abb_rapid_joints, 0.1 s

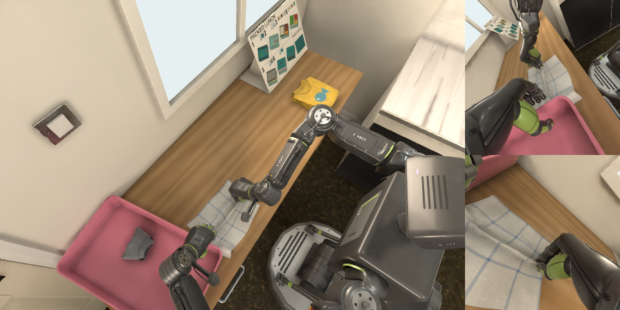R joints 97 -1 -107 94 58 -78 103, 468 102 22, 0 0 -100, 100 1 0, 0, tips 14 39 125, 20 51 126, 4 51 126, -13 47 121, -28 49 109. L joints 97 71 -99 94 125 -69 -63, 443 314 75, -1 -1 -100, -20 98 -1, 44, tips 15 -17 124, 21 -76 125, 4 -76 125, -13 -77 122, -27 -78 109. Torso joints 291. Base. Camera 275 387 980, 30 -39 -87, -80 -60 -1
T_ROB_R: MoveAbsJ [97.4,-0.8,-107.1,94.1,58.3,-77.6,102.7], vmax, fine, tool0;
T_ROB_R: g_MoveTo 0.0;
T_ROB_R: Set_thumb [13.7,39.5,124.6];
T_ROB_R: Set_index [20.4,50.5,125.6];
T_ROB_R: Set_middle [4.2,50.8,125.8];
T_ROB_R: Set_ring [-12.6,47.2,121.2];
T_ROB_R: Set_little [-28.1,48.7,109.0];
T_ROB_L: MoveAbsJ [97.2,71.5,-98.8,94.3,125.2,-68.5,-62.6], vmax, fine, tool0;
T_ROB_L: g_MoveTo 44.0;
T_ROB_L: Set_thumb [15.1,-17.0,124.0];
T_ROB_L: Set_index [20.7,-75.9,125.5];
T_ROB_L: Set_middle [4.3,-76.1,125.2];
T_ROB_L: Set_ring [-12.7,-77.0,121.5];
T_ROB_L: Set_little [-27.3,-78.4,109.3];
Set_torso [291.0];
Set_base [0.0,0.0,0.0];

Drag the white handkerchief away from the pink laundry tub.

T_ROB_R: MoveAbsJ [97.5,-0.8,-107.0,94.1,58.4,-77.6,102.7], vmax, fine, tool0;
T_ROB_R: Set_thumb [18.6,69.2,111.0];
T_ROB_R: Set_index [19.3,32.5,117.0];
T_ROB_R: Set_middle [4.8,41.9,121.1];
T_ROB_R: Set_ring [-12.5,47.0,121.1];
T_ROB_R: Set_little [-27.9,48.6,109.0];
T_ROB_L: MoveAbsJ [97.3,71.4,-101.7,94.2,125.7,-66.0,-64.5], vmax, fine, tool0;
T_ROB_L: g_MoveTo 43.8;
T_ROB_L: Set_thumb [14.9,-17.1,124.0];
T_ROB_L: Set_index [20.8,-75.8,125.5];
T_ROB_L: Set_middle [3.6,-76.8,125.0];
T_ROB_L: Set_little [-27.2,-78.5,108.9];
Set_base [-0.2,0.2,0.0];
